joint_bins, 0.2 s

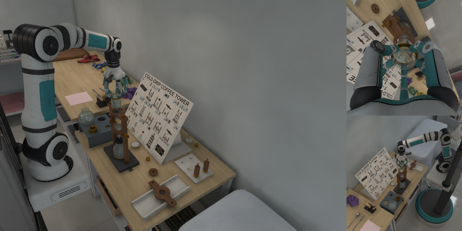R joints -35 5 105 0 70 -56, 438 268 444, 0 -1 -100, -2 100 -1, 48, tips 0 -32 146, 31 -10 146, 19 26 146, -19 25 146, -31 -10 146. Torso joints 700. Base. Camera 35 -762 1012, 51 67 -54, 82 -57 6

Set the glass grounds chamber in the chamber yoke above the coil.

128 130 131 128 123 128 53 128 128 128 128 128 128 128 128 128 128 128 128 128 128 128 128 128 128 128
